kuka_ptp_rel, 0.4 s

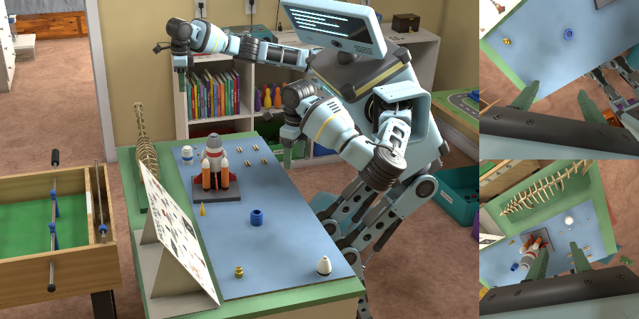R joints 130 16 -66 42 76 -115 -143, 659 -226 356, 0 0 -100, -21 -98 0, 42. L joints 115 60 -58 119 -78 115 15, 420 299 298, 0 -1 -100, -72 -69 1, 75. Torso joints 361. Base. Camera 954 1654 1096, -23 -85 -48, -97 26 0

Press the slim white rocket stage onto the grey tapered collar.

R: PTP_REL {A1 -1.41, A2 0.85, A3 -0.35, A4 1.52, A5 -0.18, A6 1.27, A7 9.49}
L: PTP_REL {A1 -0.38, A2 0.06, A3 -0.18, A4 0.09, A5 -0.27, A6 -0.27, A7 -0.09}
SET_torso({t1 2.3})
